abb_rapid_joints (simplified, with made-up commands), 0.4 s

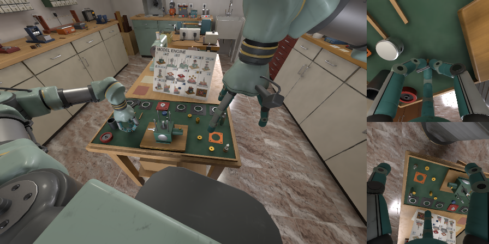R joints 111 14 -76 104 -111 128 140, 383 -2 292, 0 0 -100, 0 100 0, 142, tips 0 -82 147, 71 41 147, -71 41 147. L joints 88 79 -98 113 -124 96 -70, 386 446 30, 0 0 -100, 26 -97 0, 7, tips 0 11 146, 10 -6 147, -10 -6 147. Torso joints 280. Base. Head 22 47. Camera 99 32 534, 63 25 -74, 37 -93 0
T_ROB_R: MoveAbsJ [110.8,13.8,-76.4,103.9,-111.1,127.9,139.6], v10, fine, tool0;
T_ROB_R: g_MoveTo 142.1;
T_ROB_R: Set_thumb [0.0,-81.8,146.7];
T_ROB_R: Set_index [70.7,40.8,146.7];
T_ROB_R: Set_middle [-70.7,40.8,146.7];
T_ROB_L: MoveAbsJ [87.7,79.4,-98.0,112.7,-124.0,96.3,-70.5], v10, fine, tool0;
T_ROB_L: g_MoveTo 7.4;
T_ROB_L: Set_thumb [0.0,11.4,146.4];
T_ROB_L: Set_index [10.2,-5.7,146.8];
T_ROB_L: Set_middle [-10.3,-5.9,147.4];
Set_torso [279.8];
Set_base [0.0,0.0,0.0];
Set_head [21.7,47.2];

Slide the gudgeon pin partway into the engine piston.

T_ROB_L: MoveAbsJ [91.6,78.7,-98.5,112.5,-126.5,101.5,-88.9], v50, fine, tool0;
T_ROB_L: g_MoveTo 0.0;
T_ROB_L: Set_thumb [0.0,9.2,145.3];
T_ROB_L: Set_index [6.6,-4.1,145.2];
T_ROB_L: Set_middle [-5.8,-3.5,144.8];
Set_base [0.0,-0.1,0.0];
